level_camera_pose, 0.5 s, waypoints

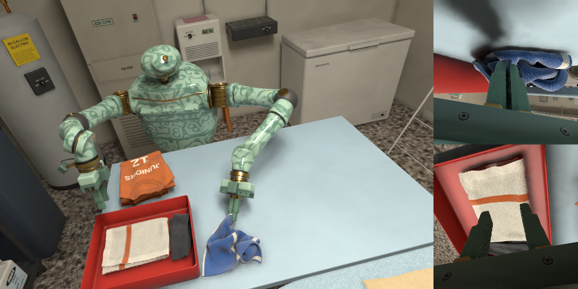R -440 609 577, 4 97 -23, -17 23 96, 36. L -39 741 578, -27 62 -74, 88 -16 -45, 3. Base. Camera 1584, -7 60 80, 99 12 0
R390652394504597477483523596036 L490685394473562426588484455003 B500500500

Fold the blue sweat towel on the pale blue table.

R390653394 L490678407481569430576465445000
